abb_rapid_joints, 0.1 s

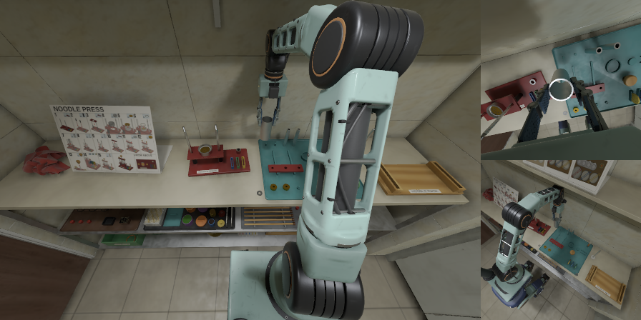R joints 5 31 13 76 -7 74 6, 585 31 202, 0 -1 -100, 4 -100 1, 49. Torso joints 283. Base. Camera -2 136 617, 65 1 -76, 2 -100 0
MoveAbsJ [5.0,31.0,12.8,76.3,-7.2,73.6,5.6], vmax, fine, tool0;
g_MoveTo 49.4;
Set_torso [283.5];
Set_base [0.0,0.0,0.0];

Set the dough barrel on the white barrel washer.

MoveAbsJ [0.5,32.7,14.6,73.2,-8.2,75.4,5.5], vmax, fine, tool0;
g_MoveTo 39.7;
Set_base [-0.1,-0.1,0.0];
